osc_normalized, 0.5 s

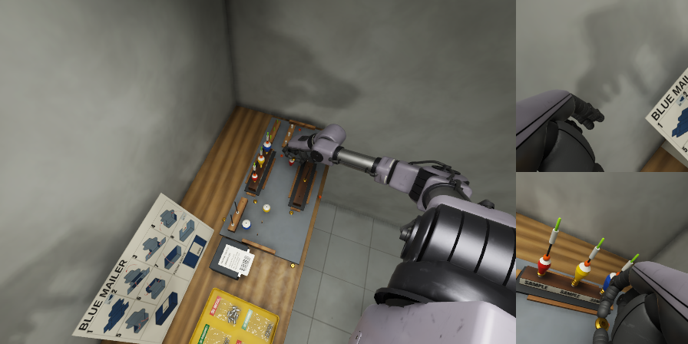R 386 -563 176, -1 7 -100, 100 -9 -2, 4, tips 16 32 108, 22 59 109, 5 43 70, -11 41 62, -27 38 56. L 450 340 395, 0 0 -100, -100 0 0, 96, tips 15 12 123, 26 -105 124, 5 -106 125, -16 -106 122, -40 -102 103. Base. Head -54 60. Camera 199 -54 987, 29 -40 -87, -81 -58 0

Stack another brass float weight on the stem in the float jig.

[-0.394, -0.124, 0.005, -0.002, 0.003, 0.195, 0.97, -0.009, 0.001, 0.004, 0.000, 0.000, 0.000, 0.000, 0.000, 0.000, -0.001, -0.001, -0.006, 0.000, 0.006, -0.006, 0.000, 0.000, 0.000, 0.000, 0.000, 0.000, -1.00, 0.000, 0.000, 0.000, 0.000, 0.000, 0.000, 0.000, 0.000, 0.000, 0.000, 0.000, 0.000, 0.000, 0.000, 0.000, 0.000, 0.000, 0.000, 0.000, 0.000]
